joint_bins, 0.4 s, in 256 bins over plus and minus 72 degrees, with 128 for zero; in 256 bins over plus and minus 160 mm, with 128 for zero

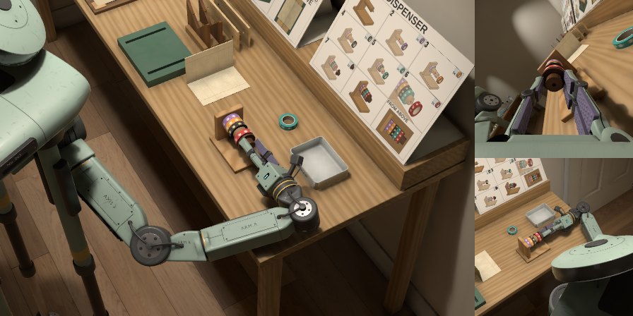R joints 104 63 -67 72 -30 107 -31, 527 -357 75, 40 92 0, 61 -27 -75, 36. Torso joints 540. Base. Camera -532 -1113 1571, 52 39 -76, 60 -80 -1

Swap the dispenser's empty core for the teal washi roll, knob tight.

131 140 110 128 142 123 190 77 129 128 128 128
